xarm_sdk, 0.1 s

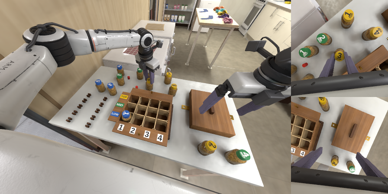R 397 -199 188, 11 2 -99, 21 -98 0, 128. L 611 118 79, 15 -9 -98, -50 -87 0, 34. Base. Head 15 51. Camera 143 20 501, 61 16 -78, 26 -97 0
right.set_servo_cartesian([397.2, -199.2, 187.8, 180.0, -6.2, 11.8])
right.set_gripper_position(850)
left.set_servo_cartesian([610.6, 118.0, 78.6, -180.0, -10.1, -30.0])
left.set_gripper_position(226)
base.move(0.0, 0.0, 0.0)
head.move(14.9, 51.1)

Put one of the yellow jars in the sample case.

right.set_servo_cartesian([397.5, -199.2, 187.7, 180.0, -6.2, 11.8])
left.set_servo_cartesian([610.1, 117.8, 100.0, -180.0, -10.2, -30.0])
left.set_gripper_position(200)
base.move(-0.2, 0.1, 0.0)
head.move(14.8, 51.1)
